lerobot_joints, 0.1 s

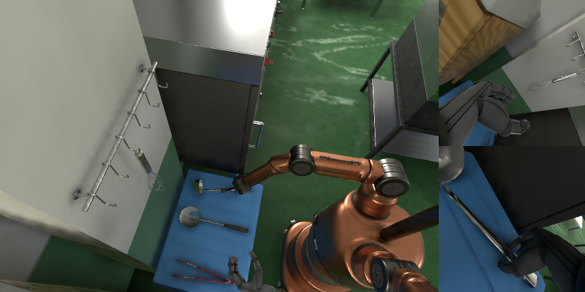R joints -1 83 -2 60 -60 49 122, 589 -154 807, -4 24 -97, 23 -94 -24, 14, tips 13 21 104, 13 59 105, 5 36 62, -8 34 55. L joints 97 5 80 108 72 36 9, 518 253 1387, 48 -87 9, -76 -37 53, 46, tips 12 -10 104, 18 -68 105, 3 -68 105, -11 -69 102. Torso joints 229. Camera 551 364 2175, 12 -48 -87, -97 -23 0
{"right_j1.pos": -0.8, "right_j2.pos": 83.3, "right_j3.pos": -1.9, "right_j4.pos": 59.9, "right_j5.pos": -59.9, "right_j6.pos": 48.5, "right_j7.pos": 122.5, "right_grip.pos": 18, "right_thumb_x.pos": 12.8, "right_thumb_y.pos": 20.6, "right_thumb_z.pos": 104.3, "right_index_x.pos": 12.7, "right_index_y.pos": 58.6, "right_index_z.pos": 105.2, "right_middle_x.pos": 5.3, "right_middle_y.pos": 36.4, "right_middle_z.pos": 62.1, "right_ring_x.pos": -8.3, "right_ring_y.pos": 33.8, "right_ring_z.pos": 55.4, "left_j1.pos": 96.9, "left_j2.pos": 4.8, "left_j3.pos": 79.6, "left_j4.pos": 108.4, "left_j5.pos": 71.6, "left_j6.pos": 36.4, "left_j7.pos": 9.3, "left_grip.pos": 57, "left_thumb_x.pos": 12.4, "left_thumb_y.pos": -9.9, "left_thumb_z.pos": 104.2, "left_index_x.pos": 18.1, "left_index_y.pos": -68.3, "left_index_z.pos": 105.4, "left_middle_x.pos": 3.3, "left_middle_y.pos": -68.4, "left_middle_z.pos": 104.9, "left_ring_x.pos": -10.9, "left_ring_y.pos": -69.4, "left_ring_z.pos": 102.0, "t1.pos": 228.5}

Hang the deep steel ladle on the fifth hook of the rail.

{"right_j1.pos": -0.8, "right_j2.pos": 83.1, "right_j3.pos": -1.7, "right_j4.pos": 60.2, "right_j5.pos": -59.8, "right_j6.pos": 48.4, "right_j7.pos": 122.3, "right_grip.pos": 9, "right_thumb_x.pos": 12.8, "right_thumb_y.pos": 24.6, "right_thumb_z.pos": 104.3, "right_index_x.pos": 12.7, "right_index_y.pos": 53.6, "right_index_z.pos": 105.2, "right_middle_x.pos": 5.3, "right_middle_y.pos": 36.5, "right_middle_z.pos": 62.7, "right_ring_x.pos": -8.0, "right_ring_y.pos": 33.8, "right_ring_z.pos": 55.6, "left_j1.pos": 97.1, "left_j2.pos": 4.7, "left_j3.pos": 79.7, "left_j4.pos": 108.4, "left_j5.pos": 71.7, "left_j6.pos": 36.5, "left_j7.pos": 9.3, "left_grip.pos": 57, "left_thumb_x.pos": 12.6, "left_thumb_y.pos": -9.8, "left_thumb_z.pos": 104.2, "left_index_x.pos": 18.2, "left_index_y.pos": -68.6, "left_index_z.pos": 104.9, "left_middle_x.pos": 3.0, "left_middle_y.pos": -67.9, "left_middle_z.pos": 105.0, "left_ring_x.pos": -11.0, "left_ring_y.pos": -69.4, "left_ring_z.pos": 102.0, "t1.pos": 228.5}
